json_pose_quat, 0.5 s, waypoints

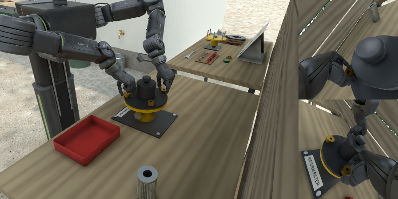R 450 -56 137, -1 -1 -100, 88 48 -2, 17, tips 13 20 104, 13 61 105, 6 37 53, -8 36 47, -18 35 43. L 563 59 138, -1 1 -100, -94 34 1, 17, tips 11 -19 104, 14 -59 105, 5 -37 53, -8 -34 48, -18 -34 43. Base. Camera 906 -681 572, -42 75 -51, 86 51 4
{"right": {"position": [0.450, -0.056, 0.137], "rotation": [0.004, -0.511, -0.859, 0.008], "gripper": 0.017, "thumb": [0.013, 0.020, 0.104], "index": [0.013, 0.061, 0.105], "middle": [0.006, 0.037, 0.053], "ring": [-0.008, 0.036, 0.047], "little": [-0.018, 0.035, 0.043]}, "left": {"position": [0.563, 0.059, 0.138], "rotation": [0.001, 0.574, -0.819, -0.007], "gripper": 0.017, "thumb": [0.011, -0.019, 0.104], "index": [0.014, -0.059, 0.105], "middle": [0.005, -0.037, 0.053], "ring": [-0.008, -0.034, 0.048], "little": [-0.018, -0.034, 0.043]}, "base": [0.000, 0.000, 0.000]}

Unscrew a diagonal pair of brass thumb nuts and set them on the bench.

{"right": {"position": [0.451, -0.055, 0.138], "rotation": [-0.001, -0.865, -0.501, 0.000], "gripper": 0.018, "thumb": [0.013, 0.018, 0.104], "middle": [0.006, 0.036, 0.060], "ring": [-0.008, 0.034, 0.052], "little": [-0.018, 0.034, 0.046]}, "left": {"position": [0.565, 0.061, 0.139], "rotation": [-0.001, 0.106, -0.994, -0.004], "gripper": 0.019, "thumb": [0.012, -0.018, 0.104], "index": [0.013, -0.061, 0.105], "middle": [0.005, -0.036, 0.060], "ring": [-0.009, -0.034, 0.052], "little": [-0.018, -0.033, 0.048]}}
